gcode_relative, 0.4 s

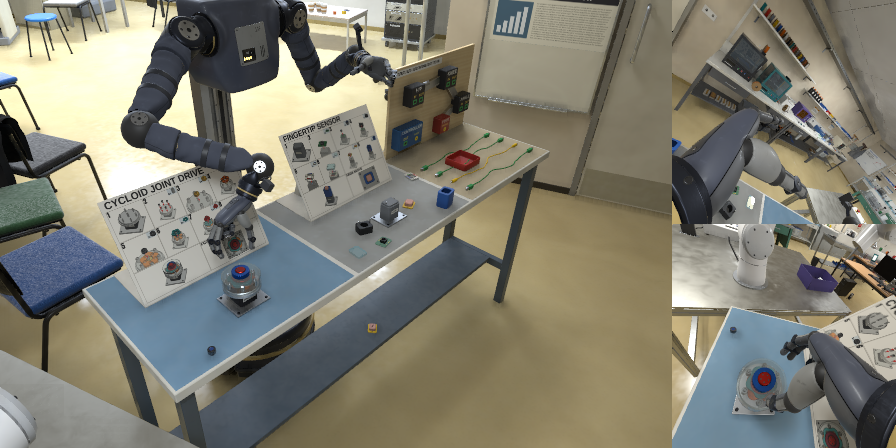R 474 -452 160, 25 -12 -96, -43 -90 0, 68, tips 15 6 125, 24 88 125, 6 88 126, -10 40 66, -21 39 59. L 461 167 465, 35 -93 -7, -94 -35 -6, 96, tips 15 12 123, 21 -106 124, 4 -106 125, -13 -107 122, -28 -104 102. Base. Camera 1333 -1154 963, -50 66 -56, 79 61 1

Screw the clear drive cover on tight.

T1 G91 G1 X-24.3 Y12.9 Z20.2 A-3.4 B-7.7 C28.9 S79.3
T1 M100 (thumb) -0.1 -5.6 0.1
T1 M100 (index) 0.0 6.0 0.1
T1 M100 (middle) 0.0 5.3 0.0
